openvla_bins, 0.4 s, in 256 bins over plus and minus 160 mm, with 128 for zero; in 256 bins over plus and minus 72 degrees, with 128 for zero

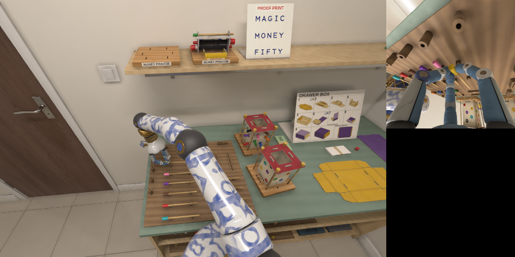R -141 172 844, 33 82 47, 77 -52 36, 6, tips 0 -9 146, 17 9 146, -5 2 146. Base. Head -2 43. Camera 1564, 0 -73 -68

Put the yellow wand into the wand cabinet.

128 128 128 128 128 128 0 128 128 128 128 128 128 128 128 128 129 116 128 128 128
